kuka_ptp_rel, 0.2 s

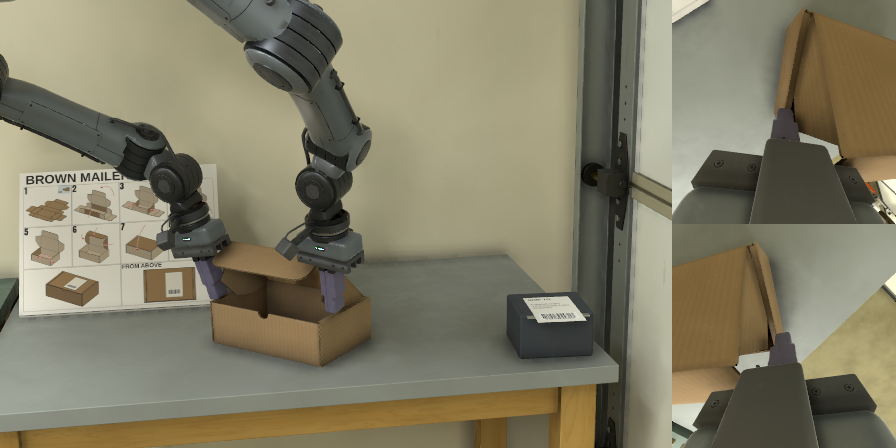R joints 42 34 -77 62 -44 -23 98, 502 -256 928, 17 8 -98, 6 -100 -7, 0. L joints 29 2 -54 48 -31 -43 83, 487 -11 909, 19 -19 -96, 5 -98 20, 0. Torso joints 734. Base. Camera -722 -1225 1471, 76 60 -26, 61 -79 -3

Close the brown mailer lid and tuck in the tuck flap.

R: PTP_REL {A1 0.89, A2 5.38, A3 2.50, A4 8.46, A5 -4.91, A6 -1.82, A7 3.26}
R: GRIP(0.4)
